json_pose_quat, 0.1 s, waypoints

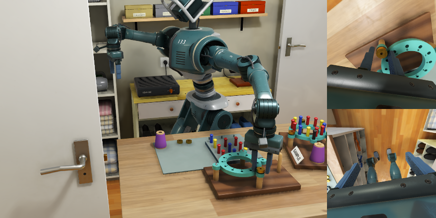R 437 -73 240, 0 0 -100, 0 -100 0, 110. L 202 802 96, 0 0 -100, 57 -82 0, 34. Base. Camera 859 1546 673, -36 -86 -36, -92 40 -3
{"right": {"position": [0.437, -0.073, 0.240], "rotation": [0.000, -1.000, 0.000, 0.000], "gripper": 0.110}, "left": {"position": [0.202, 0.802, 0.096], "rotation": [0.000, -0.954, -0.300, 0.001], "gripper": 0.034}, "base": [0.000, 0.000, 0.000]}

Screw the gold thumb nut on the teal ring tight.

{"left": {"position": [0.202, 0.802, 0.095], "rotation": [0.000, -0.709, -0.705, 0.001]}, "base": [0.000, 0.001, 0.000]}
